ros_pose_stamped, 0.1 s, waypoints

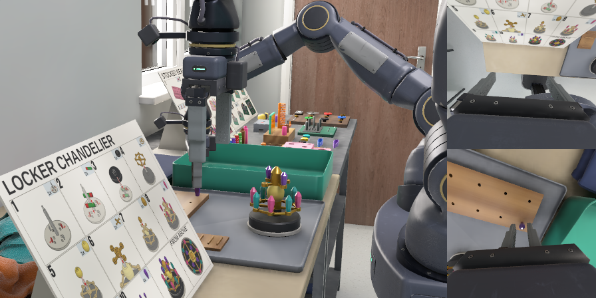R 604 -294 55, 0 0 -100, 39 -92 0, 23. L 400 280 281, 0 0 -100, 0 -100 0, 110. Base. Camera 167 1071 461, 26 -94 -22, -96 -27 2
right_pose: {position: {x: 0.6038, y: -0.2940, z: 0.0546}, orientation: {x: 0.980, y: 0.200, z: -0.002, w: 0.000}}
right_gripper: {position: 0.0232}
left_pose: {position: {x: 0.4000, y: 0.2799, z: 0.2809}, orientation: {x: 1.000, y: 0.000, z: -0.001, w: 0.000}}
left_gripper: {position: 0.1100}
base: {forward: 0.0000, left: 0.0000, turn_left: 0.000}

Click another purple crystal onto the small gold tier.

right_pose: {position: {x: 0.6038, y: -0.2943, z: 0.0408}, orientation: {x: 0.980, y: 0.200, z: -0.002, w: 0.000}}
left_pose: {position: {x: 0.4003, y: 0.2807, z: 0.2805}, orientation: {x: 1.000, y: 0.000, z: 0.000, w: 0.000}}
base: {forward: -0.0001, left: -0.0001, turn_left: 0.000}
